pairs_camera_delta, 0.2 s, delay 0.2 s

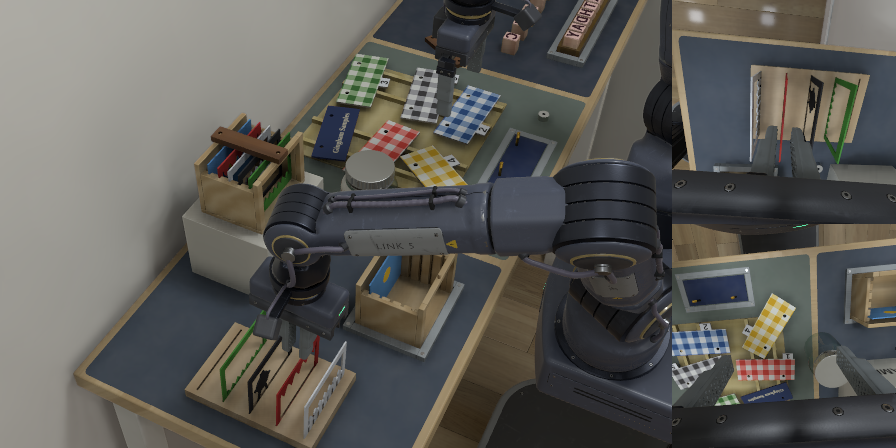R 183 -205 1286, 1 70 71, -46 64 -62, 110. L -49 152 1101, -5 68 73, -89 -37 28, 14. Base. Camera 1027, 0 -70 -71

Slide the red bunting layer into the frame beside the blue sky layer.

R: position x=+0 y=+0 z=+0 rotation rx=+0.0 ry=+0.0 rz=+0.0 | L: position x=-4 y=+27 z=+22 rotation rx=-0.2 ry=-0.2 rz=+0.1 | base forward=+0 left=+0 turn_left=+0.0
